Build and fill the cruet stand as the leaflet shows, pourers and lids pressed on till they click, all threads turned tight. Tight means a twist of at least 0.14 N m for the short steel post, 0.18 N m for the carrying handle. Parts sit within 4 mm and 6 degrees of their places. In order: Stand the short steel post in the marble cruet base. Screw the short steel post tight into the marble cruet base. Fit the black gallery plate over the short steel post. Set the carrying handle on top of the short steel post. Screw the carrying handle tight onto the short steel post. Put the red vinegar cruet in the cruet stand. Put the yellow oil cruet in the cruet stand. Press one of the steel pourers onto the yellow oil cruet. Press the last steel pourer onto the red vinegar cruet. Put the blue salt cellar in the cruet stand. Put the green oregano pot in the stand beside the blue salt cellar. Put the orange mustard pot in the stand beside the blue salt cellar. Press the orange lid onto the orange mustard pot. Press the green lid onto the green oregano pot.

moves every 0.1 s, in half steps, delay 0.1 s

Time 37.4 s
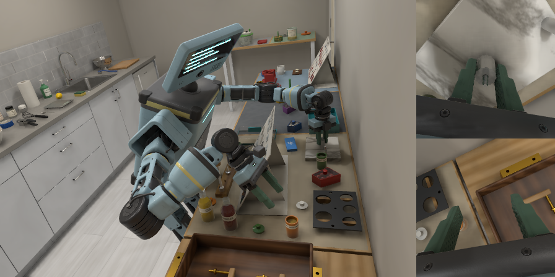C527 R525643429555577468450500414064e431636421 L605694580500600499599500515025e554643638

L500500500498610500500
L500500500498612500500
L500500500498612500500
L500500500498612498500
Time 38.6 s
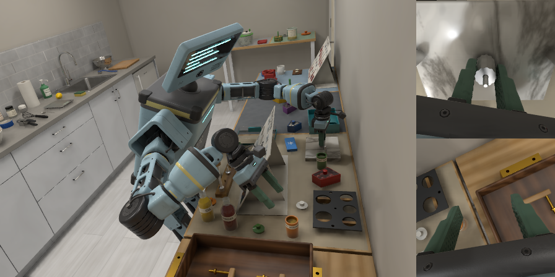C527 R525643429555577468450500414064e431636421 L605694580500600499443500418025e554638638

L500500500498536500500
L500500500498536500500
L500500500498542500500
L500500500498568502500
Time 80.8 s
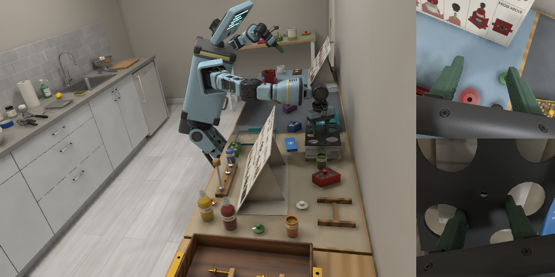C527 R605686584502600500400502492047e531626609 L612636814565576493489500401056e538622878

R498510500
R500510500
R500512500
R500512500
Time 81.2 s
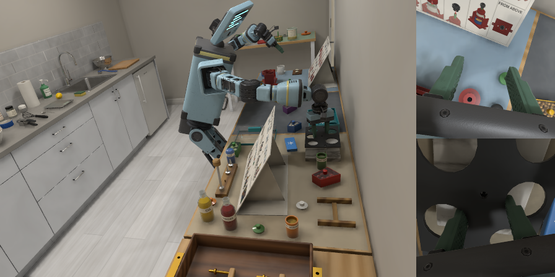C527 R604688584503600500400503492047e530627609 L612636814565576493489500401056e538622878

R500510500
R500510500
R500510500
R500510500
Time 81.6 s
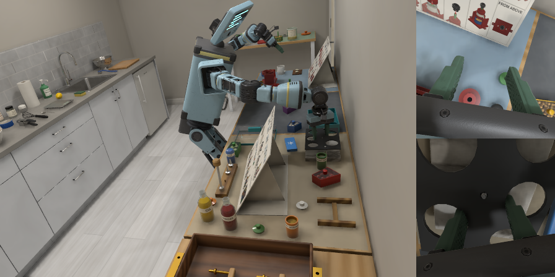C527 R604691584503600500400503492047e531628609 L612636814565576493489500401056e538622878

R500510500
R500512502
R500512502
R500516500
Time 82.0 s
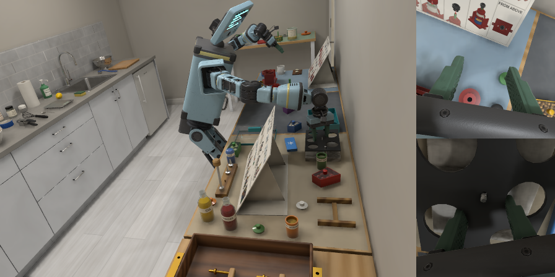C527 R604692584504600499400504492047e531628609 L611636814565576493489500401056e538622878

R500500500
hold
hold
hold
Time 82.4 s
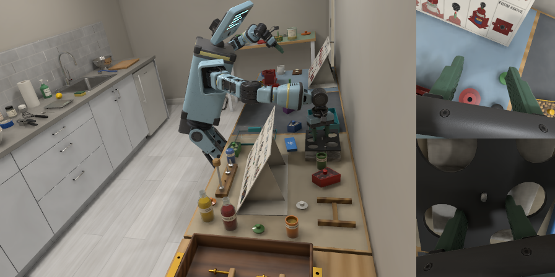C527 R605692584503600500400503492047e531628609 L612636814565576493489500401056e538622878

hold
hold
R500500502500500500514
hold
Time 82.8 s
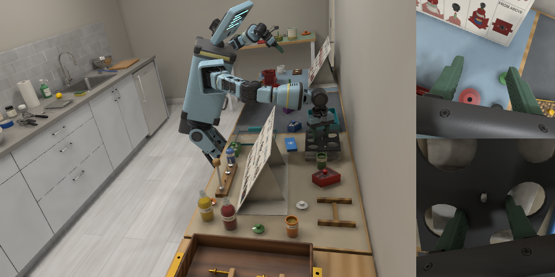C527 R605692584503600500400503492048e531628609 L612636814565576493489500401056e538622878

hold
R494502500
hold
hold
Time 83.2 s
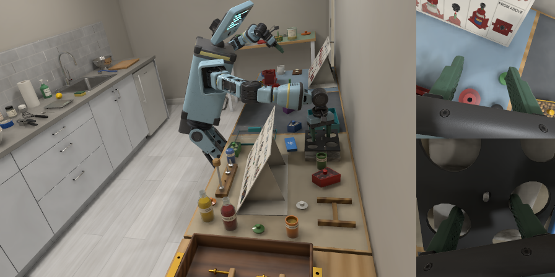C527 R604692584503600499400503492061e531628609 L612636814565576493489500401056e538622878

hold
hold
hold
R500474500
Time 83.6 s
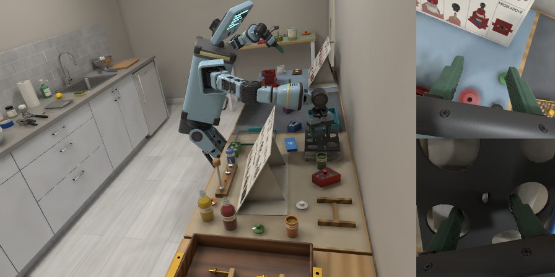C527 R605692584503600500400503492061e531628609 L612636814565576493489500401056e538622878

R500448502498496500500
R499434512492486500500
R499434524486476499507
R500440532482470497500
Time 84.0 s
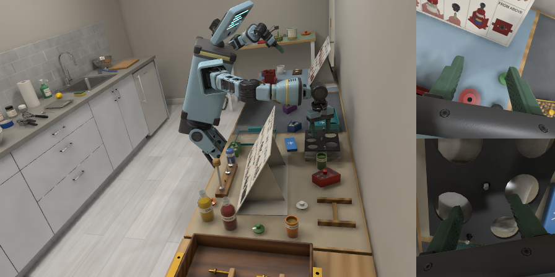C527 R604682586503600496401503485062e527624608 L612636814565576493489500401056e538622878

R502446538482466497506
R502454540484466495500
R504456540484468495506
R504458538484468493500
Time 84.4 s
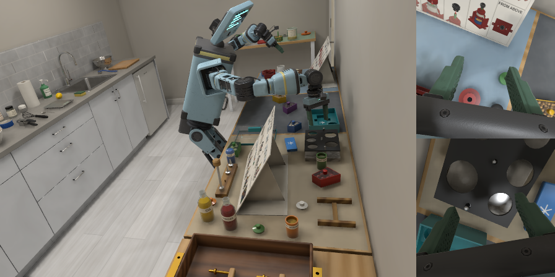C527 R605671594509598484408502461079e523622606 L612636814565576493489500401056e538622878

R504460540484468491506
R504462540484468491500
R504464540486468491504
R506464540487468489500
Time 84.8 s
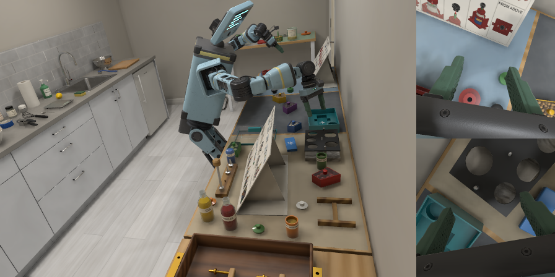C527 R606662603520595475420501440090e519620604 L612636814565576493489500401056e538622878

R506464542489466489500
R506462544489466487500
R506464544489468487500
R506462544489468485500
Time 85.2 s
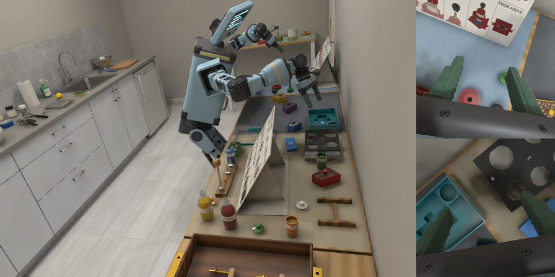C527 R607654612534590473437501422090e516620603 L612636814565576493489500401056e538622878

R506462548491468486500
R506462550493468486500
R507460552493466486500e490490496
R505458554493468486500
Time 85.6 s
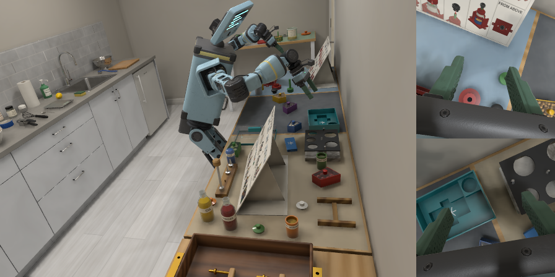C527 R608645622550583477458500409090e514619603 L612636814565576493489500401056e538622878

R505458554495470486500
R504468546497476488500
R504474534498484490500
R503486520500492494500
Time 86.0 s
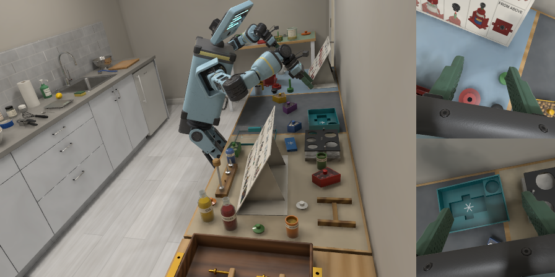C527 R609637633562577484477499403090e513618602 L612636814565576493489500401056e538622878

hold
R500500500
hold
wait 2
R500492500 L500492500
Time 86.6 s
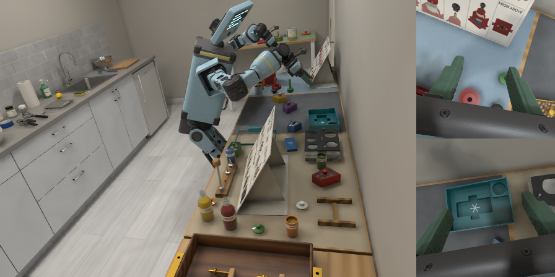C527 R609636634563576486479500402090e513618602 L612636814565576493489500401056e538621878

R498474500500498498500e502494502 L498472500500500498500e506504492
R496452500e504490504 L496450500500500496500e509502486
R496440500500500498500e508484506 L496440500e507492482
R498450500e506478508 L498450500e501484484
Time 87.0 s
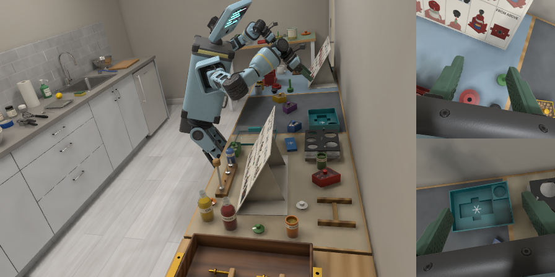C527 R609627634565575486479500402090e514616603 L611626814566575493489501401056e540621876

R500458500500500498500e502474508 L500458500500500500500e493478486
R502466500500500500500e502478510 L502468500e489478485
R502482502500500502500e503486514 L504482500500500502500e487484483
R506504500500500504500e505500512 L506504500500500504500e491498486
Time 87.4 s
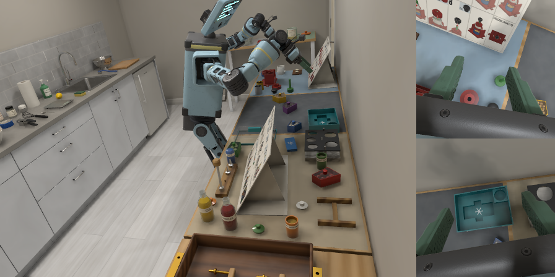C527 R609618635565575487479500402090e514611605 L611618814566575493489500401056e538616873

R506516498500500504500e506510508 L504516500500500504500e496508492
hold
L500494500
hold
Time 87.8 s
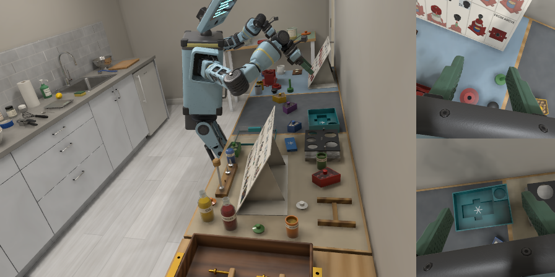C527 R610621634563576487479500402090e515613606 L612620814564576493489500401056e537618871

hold
B500499499
B501497496
B501494493
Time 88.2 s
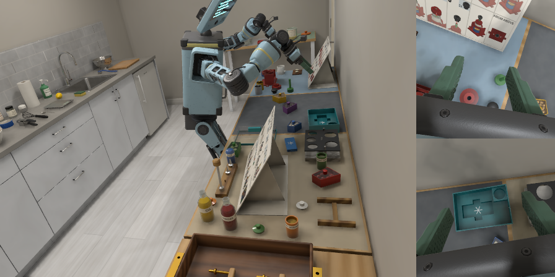C527 R609621634563576486479500402090e514612606 L612620813565576493489500401056e538617871

B501491490
B501489487
B502486483
B503484480
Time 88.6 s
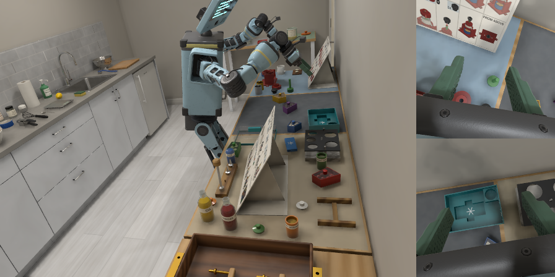C527 R605620624563576484475500403090e510612600 L615620803564576490485500401056e543617864

B503481478
B503479475
B503477472
B503474469
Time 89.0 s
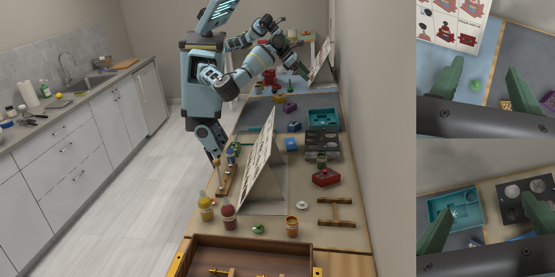C527 R597621606561576479468500405090e500612589 L620620784563576486478500403056e553617850

B504472467
B504470465
B504469463
B504467461
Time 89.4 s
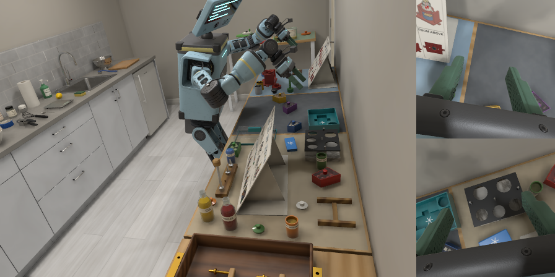C527 R583621582559576473459500409090e485612575 L625620756561576479468500405056e565617829

B504466459
B504464457
B505463456
B505462455
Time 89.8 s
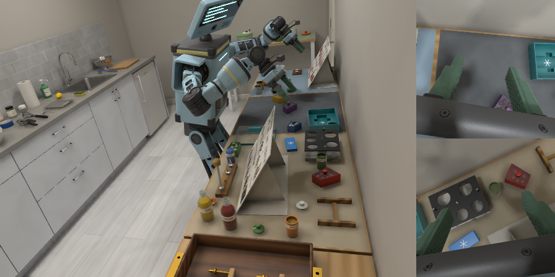C527 R563620554555576466447500415090e464612560 L626620722558576471456500410056e576617802

R500500500 B505461454
B504460453
B504460452
B505459451
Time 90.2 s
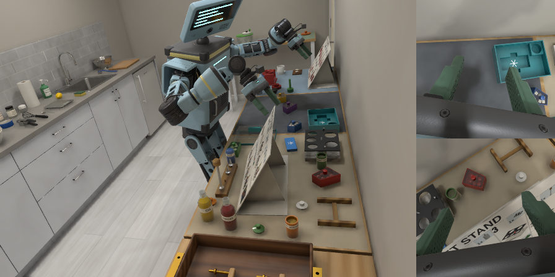C527 R536621527550576458436500423090e440612547 L623620685554576464444500417056e584617771

B505459451
B505459452
B505460452
B505460452
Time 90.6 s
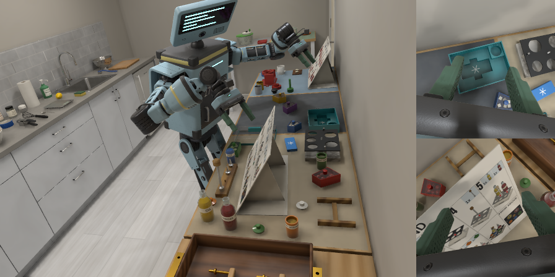C527 R505621504543576452425500433090e413612537 L614620647548576456432500426056e588617737

B504460452
B504461454
B504462455
B505463456
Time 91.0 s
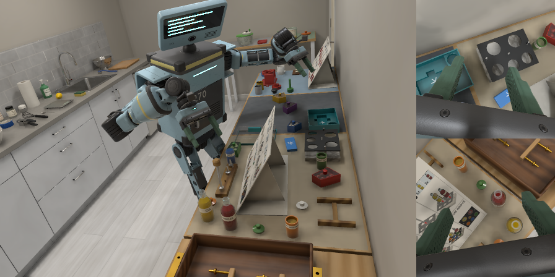C527 R472621485536576446417500444090e385612532 L600620612541576450423500437056e587617705

B505464457
B504466459
B504467461
B504469463
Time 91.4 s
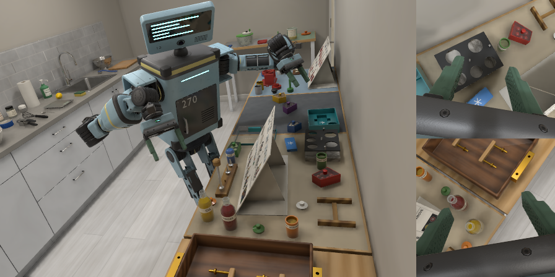C527 R442621473529576442411500455090e361612530 L584620583535576445415500447056e583617677

B504471465
B504473467
B503474470
B503476472
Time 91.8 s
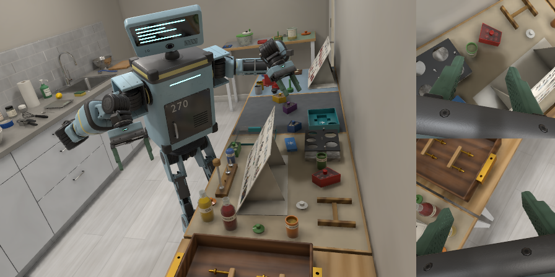C527 R416621466523576439407500464090e341612531 L568620561529576442411500455056e577617655

B503479475
B503482478
B502484481
B502486484
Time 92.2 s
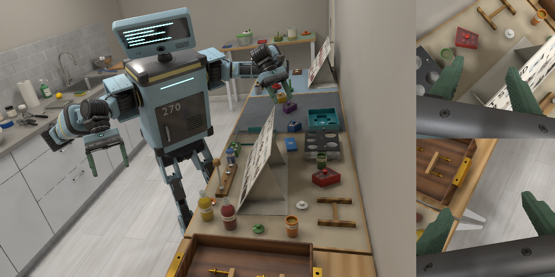C527 R398621463519576438404500471090e328612532 L556620547525576440408500462056e571617640

B502489487
B501492490
B501495493
B500497496
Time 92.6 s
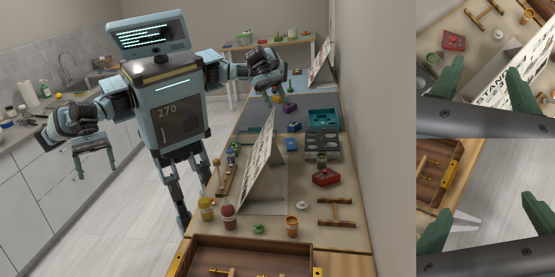C527 R389621462517576437403500474090e322612533 L550620541523576439407500464056e568617633

hold
hold
hold
hold
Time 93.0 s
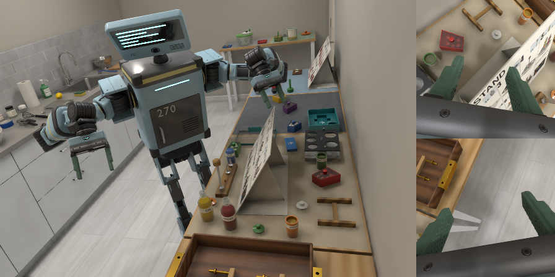C527 R389620462517576437403500474090e321612534 L550620541523576439406500465056e568617633

hold
hold
L478510493504500502500
L453522486510500504500
L429532478518500505500
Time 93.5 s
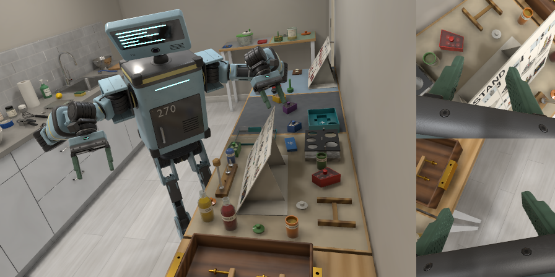C527 R389620462517576437403500474090e321612534 L547622540522577441406500465056e567618629

L415538476522500507500
L407542473526500509500e466492418
L405544475527500511500e466470424
L405542475527500511500e465454430
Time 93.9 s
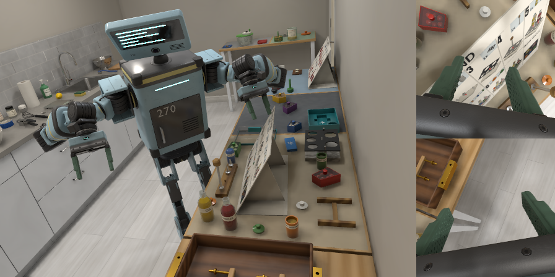C527 R389621462516576437403500474090e321612533 L529630535517588455406500465056e560616612

L407542477527498511500e457462430
L407544477529498511500e450472427
L407544477529500511500e441482429
L407546477527500511500e435498431
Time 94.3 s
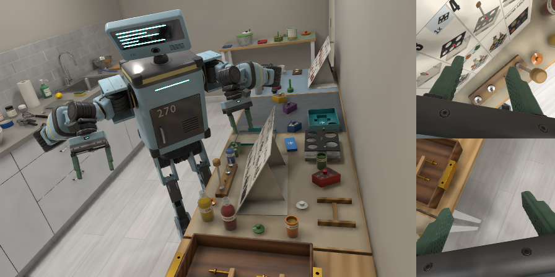C527 R389620462516576437403500474090e321612533 L509640529510596475407500464056e549609597

L407546477527500511500e433498437
L413550480526500509500e435498443
L423546480520500509500e438504453
L443544487514500507500e454516468
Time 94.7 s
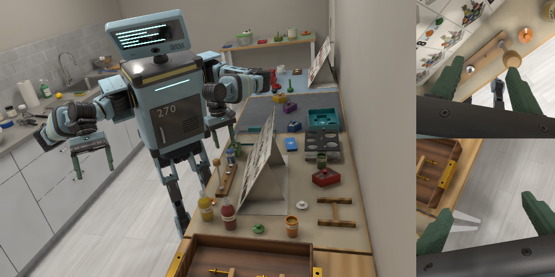C527 R389621462516576437403500474090e321612533 L490650525503600494407500464056e535610585

L464536492508500504500e469518480
L484522497504500502500
hold
L502500500
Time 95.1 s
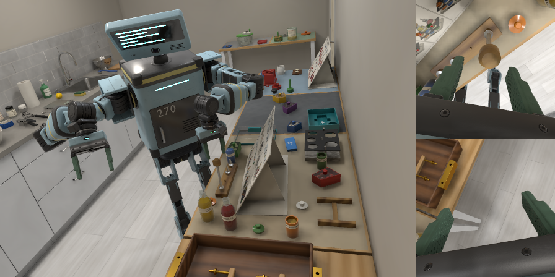C527 R389620462517576437403500474090e321612533 L483656523500600500407500463056e531612582

hold
hold
hold
L498512494
L496524490
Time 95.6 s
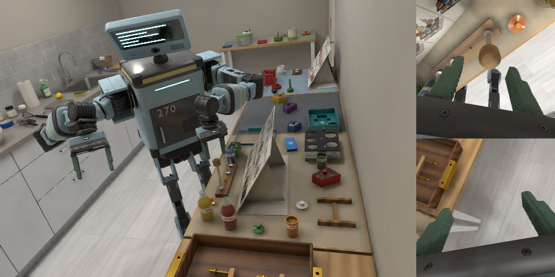C527 R389620462517576437403500474090e321612533 L483656523500600500407500463056e530612582

L494536492
L494540494
L498540496
L500536498
